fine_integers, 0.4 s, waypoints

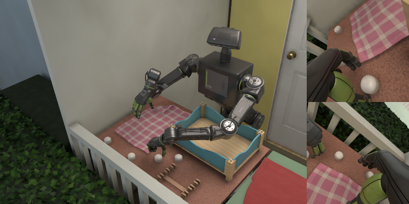R 507 -197 220, 0 0 -100, 100 0 0, 96, tips 15 -12 123, 21 106 124, 4 106 125, -13 107 122, -28 104 102. L 581 -33 59, 0 -2 -100, -15 99 -2, 62, tips 16 -8 124, 24 -85 126, 6 -85 125, -10 -40 66, -22 -39 60. Base. Camera 1407 888 1281, -54 -61 -58, -71 70 -6
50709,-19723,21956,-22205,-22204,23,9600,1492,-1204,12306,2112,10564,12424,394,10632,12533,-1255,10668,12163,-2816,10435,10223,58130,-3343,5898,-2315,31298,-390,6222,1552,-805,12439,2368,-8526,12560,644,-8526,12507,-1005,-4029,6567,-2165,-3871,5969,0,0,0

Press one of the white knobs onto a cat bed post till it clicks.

50735,-19737,21928,-22211,-22210,29,9600,1492,-1200,12307,2113,10562,12425,393,10631,12533,-1256,10666,12164,-2816,10434,10224,58164,-3220,2666,-2310,31257,-484,4706,1537,-1567,12439,2368,-7808,12559,642,-7646,12509,-1007,-4033,6583,-2155,-3952,5915,-18,-1,1
